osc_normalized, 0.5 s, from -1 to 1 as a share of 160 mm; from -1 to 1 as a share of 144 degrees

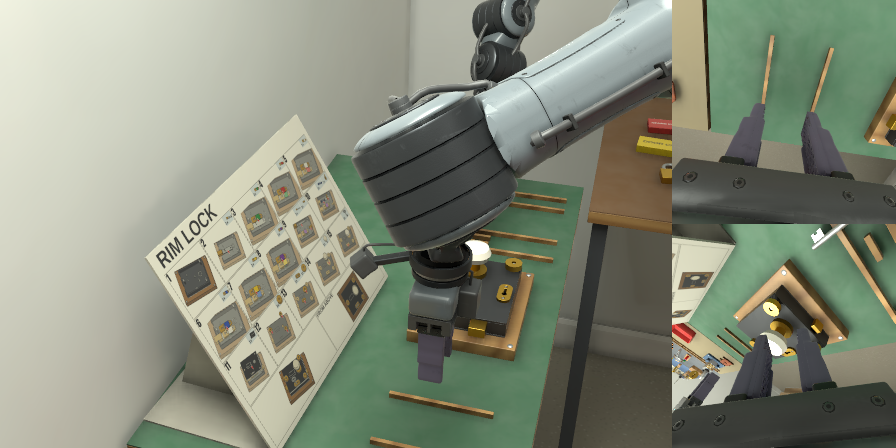R 308 -148 130, 1 57 -82, -54 -69 -48, 28. L 283 250 131, 0 0 -100, 0 -100 0, 40. Base. Camera 124 1078 826, 27 -81 -52, -95 -31 -2

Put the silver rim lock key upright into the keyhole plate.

[0.125, -0.220, -0.012, -0.081, -0.195, 0.363, 0.58, 0.000, 0.000, 0.000, 0.000, 0.000, 0.000, 0.15, 0.000, 0.000, 0.000]
